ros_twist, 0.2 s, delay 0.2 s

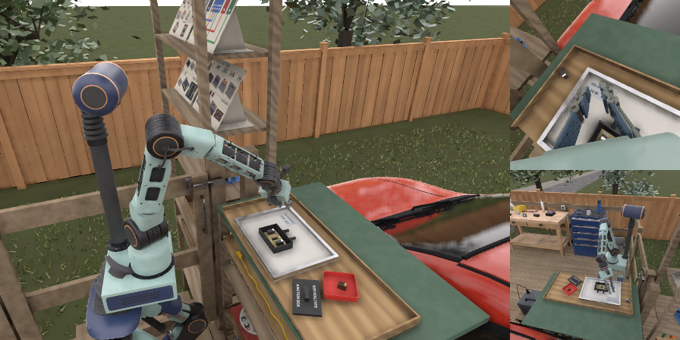R 534 100 960, 42 48 -77, 78 -62 4, 24. Camera 119 -931 1678, 25 85 -46, 96 -27 1

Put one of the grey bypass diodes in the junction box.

twist: {linear: {x: -0.025, y: 0.146, z: -0.007}, angular: {x: -0.11, y: 0.15, z: 0.70}}
gripper: {position: 0.024}
